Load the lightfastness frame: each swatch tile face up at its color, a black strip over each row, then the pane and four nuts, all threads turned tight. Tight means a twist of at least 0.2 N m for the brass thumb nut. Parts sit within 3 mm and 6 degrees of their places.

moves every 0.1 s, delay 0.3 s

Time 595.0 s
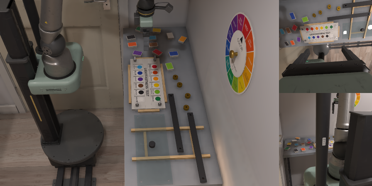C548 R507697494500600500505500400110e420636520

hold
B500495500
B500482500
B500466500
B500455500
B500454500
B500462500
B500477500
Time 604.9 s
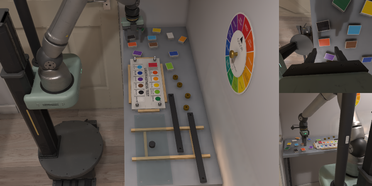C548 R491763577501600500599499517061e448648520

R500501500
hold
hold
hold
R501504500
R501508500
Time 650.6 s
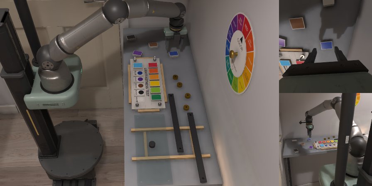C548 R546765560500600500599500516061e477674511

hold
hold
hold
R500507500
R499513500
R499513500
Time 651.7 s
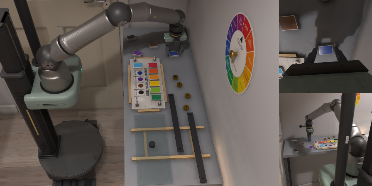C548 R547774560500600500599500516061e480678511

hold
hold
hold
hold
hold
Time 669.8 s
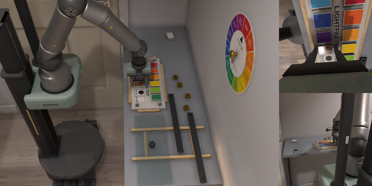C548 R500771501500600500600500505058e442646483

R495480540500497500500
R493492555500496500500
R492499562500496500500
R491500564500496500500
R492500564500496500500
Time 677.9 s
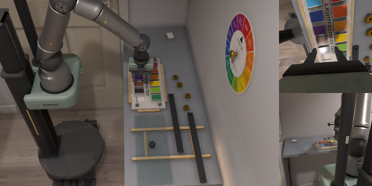C548 R503760496501600500600499496061e435642484

R524500558500522500500
R524500558500522499500
R524501559500523499500
R523500559501523500500
R524500558501522500500
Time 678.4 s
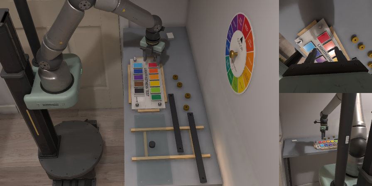C548 R517759530500600500589500454061e449648496

R524500558500522500500
R524501559500522500500
R524501559500522499500e521529536
R523500558500522499500
R522500556500521499500
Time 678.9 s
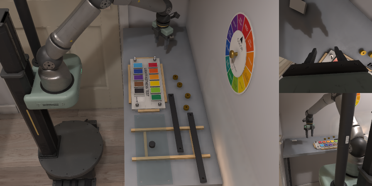C548 R530759563499600500561500421061e463659515

R521501552500519499500
R517508541501515500500
R512519527501510500500
R507522514500506499500
R503518505
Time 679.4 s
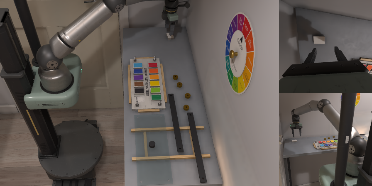C548 R542760594500600499526500403061e473678537

R501511501
R501505499501500500500
R500501499
hold
hold
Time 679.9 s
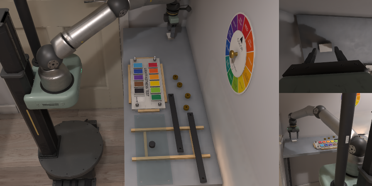C548 R545769599500600500518500402061e476689545

hold
R500507500
R499513500
R499513500
R500509500
hold
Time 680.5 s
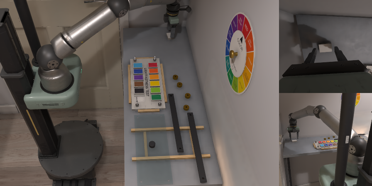C548 R545770599500600500518500402061e476689544

hold
R500499500500500500476
R500500500
hold
hold
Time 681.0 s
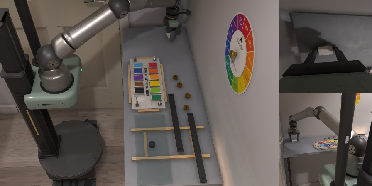C548 R545774599500600500518500402061e477691544

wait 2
R500492500
R500482499
R499469496500499500500
R496464490500496500500
R490472475500491500500
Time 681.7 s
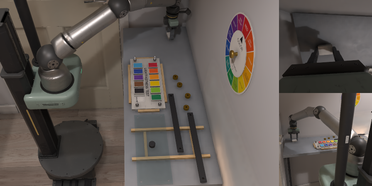C548 R545771599500600500518500402047e477690544

R485486459500486500500
R482495447500482500500
R479499442500480501500
R478500440499480501500
R478500440499480500500e482472458
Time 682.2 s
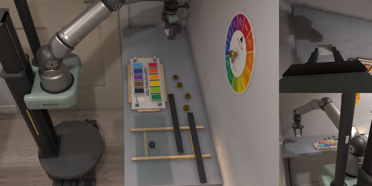C548 R540758585501600501535500406047e472675535

R478500441500480500500
R478500440500480501500
R478500441500479501500
R479500441499479500500
R479500440499480500500
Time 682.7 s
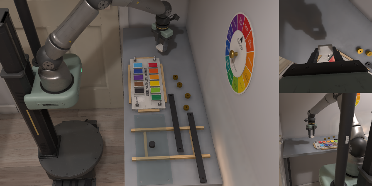C548 R528758552501600500568500427047e462657511

R478500441500480501500
R478500441500479501500
R479500440500479500500
R479500440500480500500
R479500441499480501500
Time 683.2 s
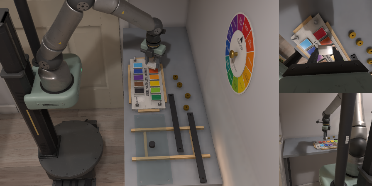C548 R516759519500600500591500459047e448647494

R480501445499481500500
R482504452500483500500
R487515466500488500500
R493524480500493500500
R497523491499496501500
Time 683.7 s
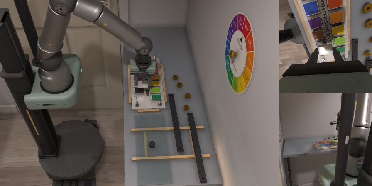C548 R504759487500600500600500495047e435643482

R499516498
R501508501
hold
hold
hold
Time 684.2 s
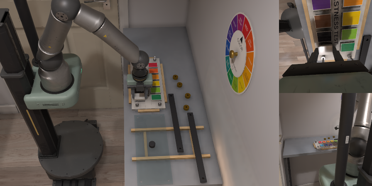C548 R501769479499600500600501505047e438646476

hold
R500503500
R501506499
R501506499
R500504500
hold
R500501500
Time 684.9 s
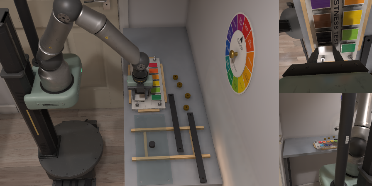C548 R502771479499600500600501505047e439646475

hold
hold
R500500500500500500511
hold
hold
hold
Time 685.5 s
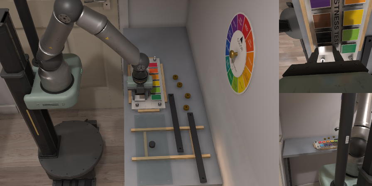C548 R501772479499600500600501505047e440647475

R500499500
R500492500
R501483499500500500482
R506474493
R513470486
R524479473499500500500
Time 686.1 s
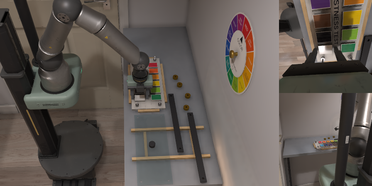C548 R502769479499600500600501505058e439646476

R534492461498500500500e516515478
R539499455498500500500
R541500453498500499500
R542500454498500499500
R541501454498500499500
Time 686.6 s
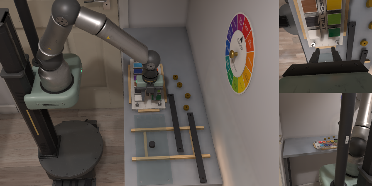C548 R514759465499600498600501505040e439647472

R538501457497500499500
R534502461
R525508472
R516514482499500500500
R508515492
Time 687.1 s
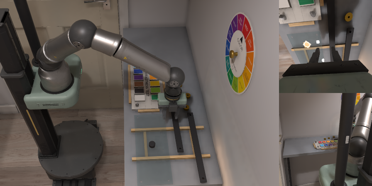C548 R536759440500600494600500505040e453663460

R503513498499500499500
R500507500
hold
hold
hold
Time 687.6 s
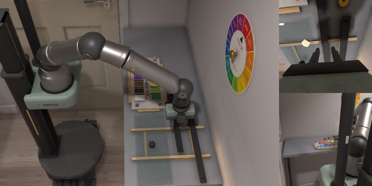C548 R542765433500600493600500505040e461672456

hold
R500506500
R500513500499499500500
R500513500
R500509500500500500500
R500505500
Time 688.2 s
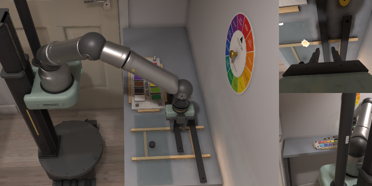C548 R542767433501600493600500505040e461673456

R500502500
hold
R500500500500500500474
hold
hold
hold
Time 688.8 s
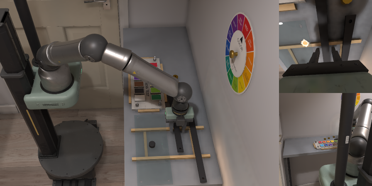C548 R542771433501600492600500506040e462674455

hold
hold
R500491500
R500481500
R498467503
R494459507
